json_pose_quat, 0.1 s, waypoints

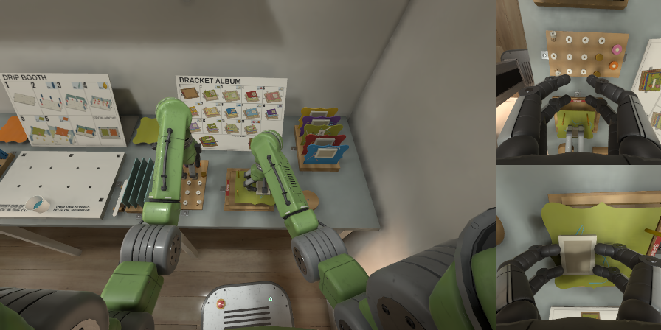R 493 -97 35, 0 -1 -100, 10 100 -1, 45, tips 18 -31 131, 18 29 131, -18 29 131, -18 -31 131. L 521 149 146, 0 4 -100, 100 -9 0, 24, tips 18 20 147, 18 -20 146, -18 -20 146, -18 20 146. Base. Head -5 57. Camera 104 -6 793, 54 -5 -84, -9 -100 0
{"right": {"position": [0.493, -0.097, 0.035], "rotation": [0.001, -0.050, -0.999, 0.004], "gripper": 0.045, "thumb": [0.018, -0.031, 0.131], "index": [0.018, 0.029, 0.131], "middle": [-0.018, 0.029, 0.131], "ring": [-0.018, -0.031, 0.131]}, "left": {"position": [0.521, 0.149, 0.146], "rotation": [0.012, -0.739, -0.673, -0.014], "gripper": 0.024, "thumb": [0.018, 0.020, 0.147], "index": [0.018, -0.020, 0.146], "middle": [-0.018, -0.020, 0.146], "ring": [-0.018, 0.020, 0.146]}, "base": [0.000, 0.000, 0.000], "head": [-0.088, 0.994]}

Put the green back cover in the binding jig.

{"right": {"position": [0.495, -0.089, 0.034], "rotation": [0.003, -0.046, -0.999, 0.001], "gripper": 0.030, "thumb": [0.018, -0.016, 0.124], "index": [0.018, 0.007, 0.120], "middle": [-0.018, 0.006, 0.120], "ring": [-0.018, -0.008, 0.120]}, "left": {"position": [0.521, 0.148, 0.146], "rotation": [0.008, -0.739, -0.673, -0.015], "gripper": 0.025, "thumb": [0.018, 0.020, 0.146]}, "base": [0.000, 0.000, 0.001]}
